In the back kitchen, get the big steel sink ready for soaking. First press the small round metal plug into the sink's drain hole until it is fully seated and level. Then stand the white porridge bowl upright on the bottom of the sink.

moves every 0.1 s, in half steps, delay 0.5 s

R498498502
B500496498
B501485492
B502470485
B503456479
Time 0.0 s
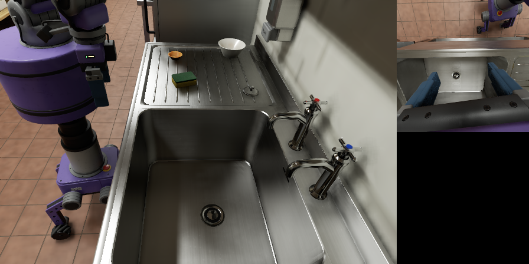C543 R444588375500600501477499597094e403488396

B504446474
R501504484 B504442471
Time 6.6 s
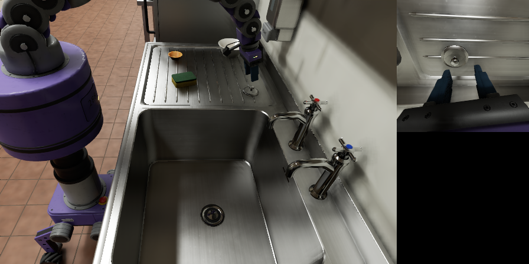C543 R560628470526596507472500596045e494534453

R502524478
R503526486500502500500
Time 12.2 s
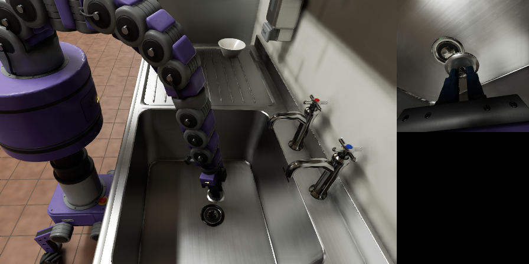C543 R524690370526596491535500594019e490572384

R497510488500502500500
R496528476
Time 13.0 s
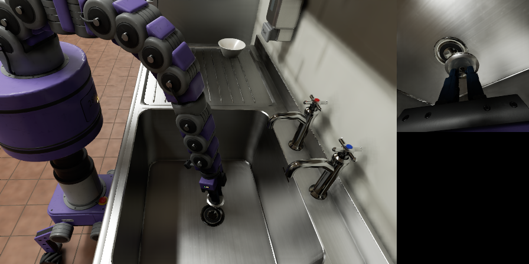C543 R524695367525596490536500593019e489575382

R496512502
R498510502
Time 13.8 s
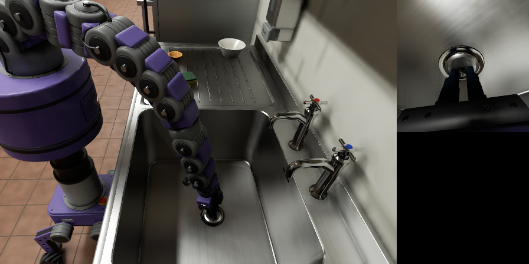C543 R523709361526596490537500593019e487592377

hold
R500496502
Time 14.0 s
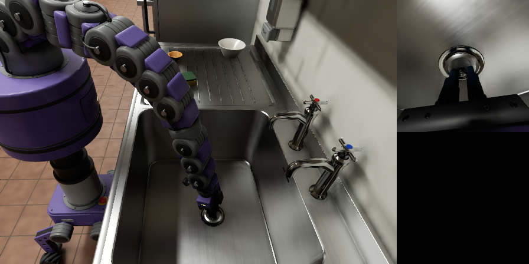C543 R523709361526596490537500593019e487592377

hold
hold
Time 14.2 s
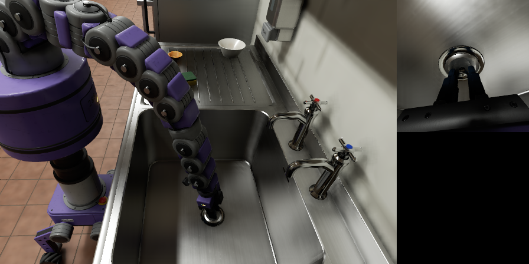C543 R523710361525596490537500593027e487592377

hold
R498478502
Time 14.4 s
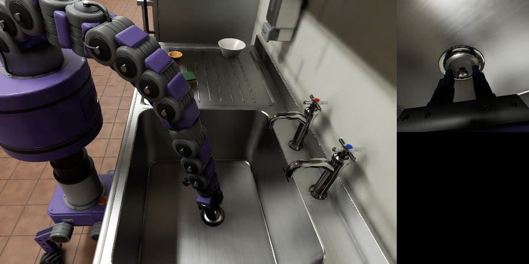C543 R523709361526596490537500593036e487592377

R498454506
R497428516502502500500
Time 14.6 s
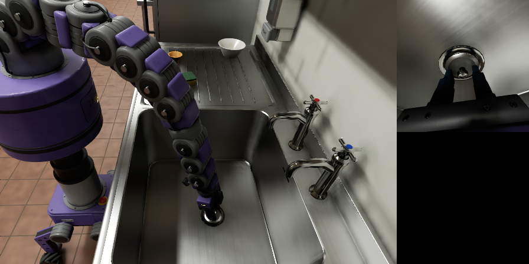C543 R523709361526596490537500593036e487592377

R500410528
R501404544506504502500
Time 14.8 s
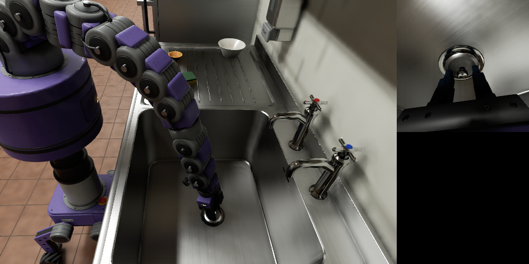C543 R523709361526596490537500593036e487592377

R506404558508506499500
R502410564508506501500
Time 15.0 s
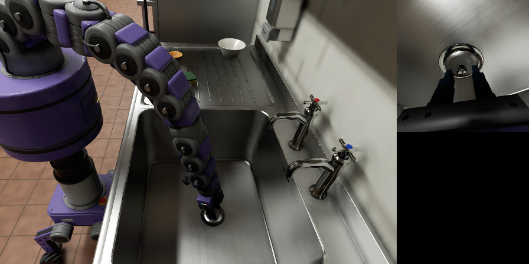C543 R523706361526596490537500593036e487591377

R503412566508504501500
R501412574510506499500
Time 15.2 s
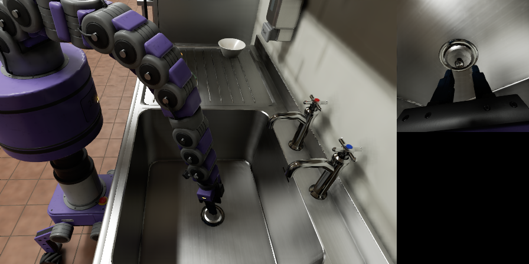C543 R523698363526596490538499593036e488583377

R499414580510506499500
R501414576510506499500
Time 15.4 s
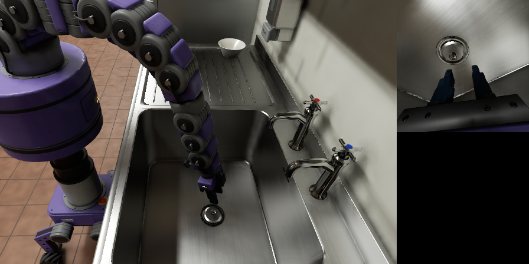C543 R523688368526596492539497592036e488573380

R501416574510506501500
R503416574510506501500
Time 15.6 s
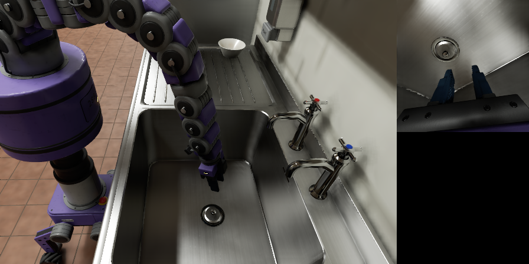C543 R524679375526596493541495591036e489563385

R501416576508506501500
R501420580510508499500
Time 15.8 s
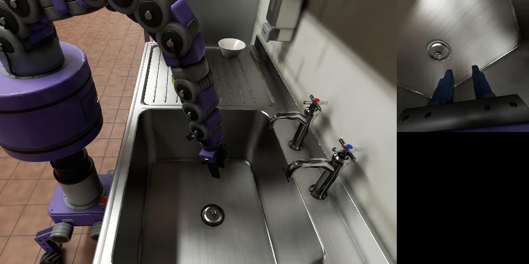C543 R524670383527596496543491590036e489554389

R504424584510508499500
R506428588510506499500e485446575
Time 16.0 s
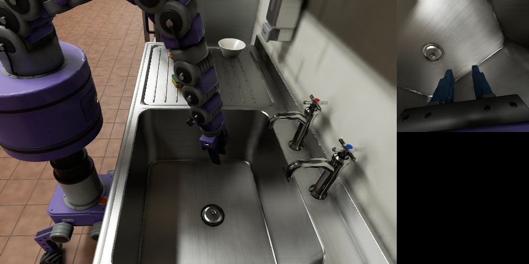C543 R524661391527596499545488588036e488545394

R502436594510506499500
R503440598510506499500
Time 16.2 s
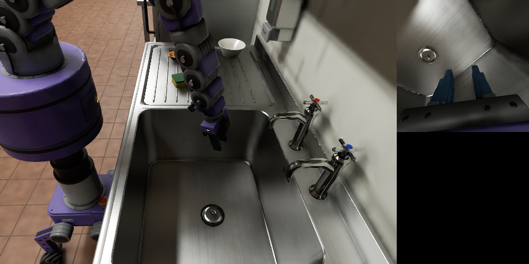C543 R525652399527596502547485587036e487537400

R503448602510506499500
R501456604512506499500
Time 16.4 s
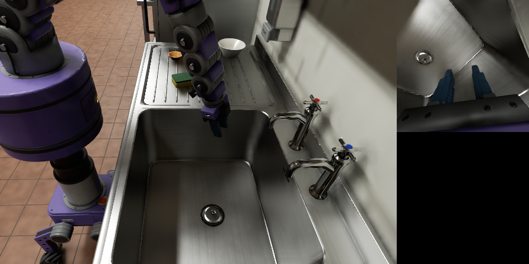C543 R525644408528596504550482585036e485529407

R501462608512506499500
R501468608510508499500
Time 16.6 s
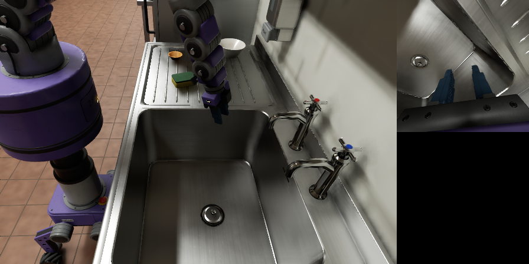C543 R526637417528596506552480583036e483523414

R504474610510506499500
R504480610510506499500
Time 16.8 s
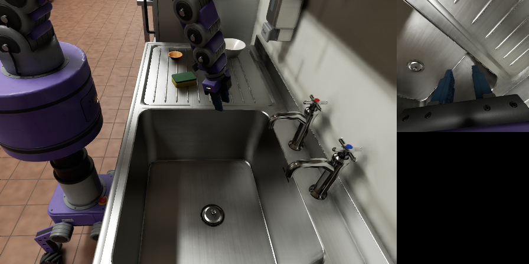C543 R526631427529595508554477581036e480518423

R502486610510506499500
R499488608510506499500
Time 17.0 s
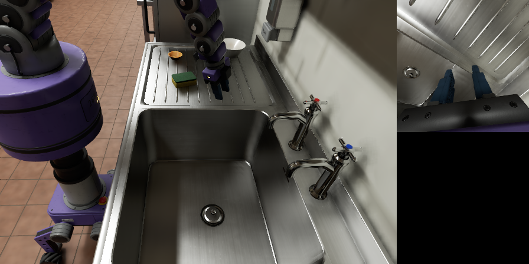C543 R527627439529595511556473579036e478515431

R499486608510506497500
R502484610512506497500
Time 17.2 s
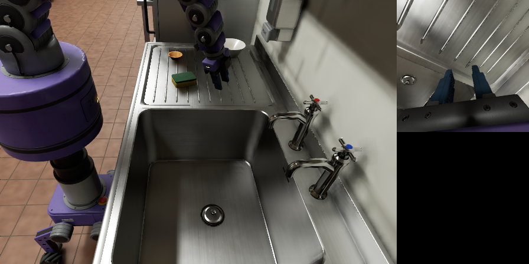C543 R527624450530595513558471576036e476513440

R501486608512506497500
R501486608510506499500
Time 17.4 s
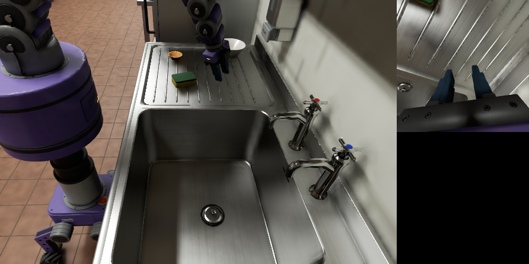C543 R528622462530594515560469574036e474513448

R501486608510506499500
R501486606512506497500
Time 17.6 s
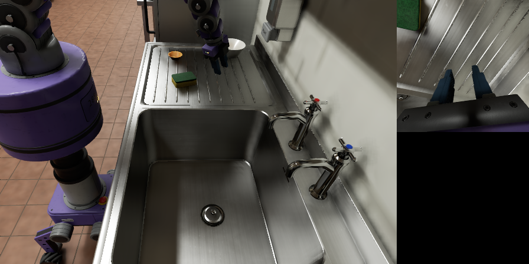C543 R528622474531594517562466571036e472515456

R501486608512506497500
R504484610512506497500
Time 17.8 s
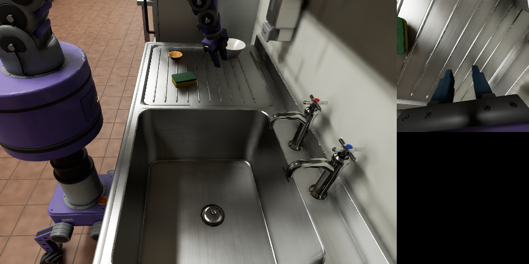C543 R528621486532593520563463568036e469516463

R505490606510506499500
R509500600510506499500
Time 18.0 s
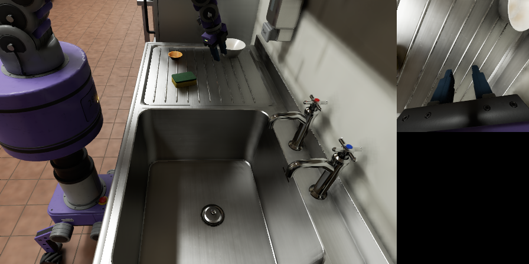C543 R528619498533592521565462566036e467518469

R514506591512506497500
R512520559
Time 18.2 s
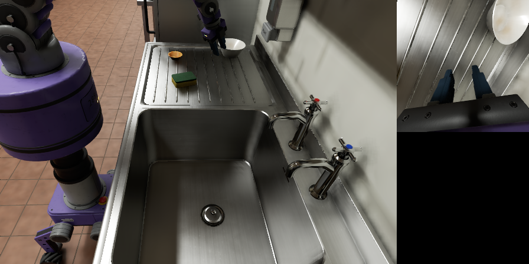C543 R529618510534591524566459563036e466521474

R514522529
R509514509
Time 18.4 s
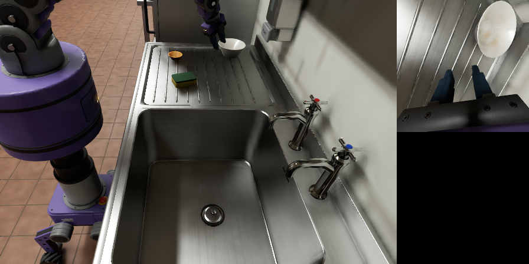C543 R529617522535590526568457560036e466523478

hold
hold
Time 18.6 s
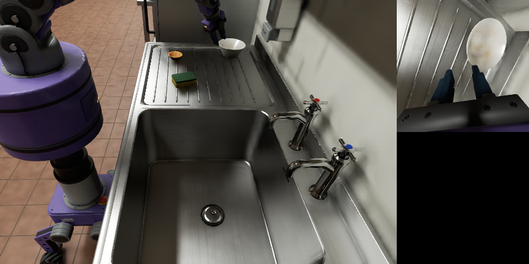C543 R530618533536589527569455557036e468527482

hold
hold
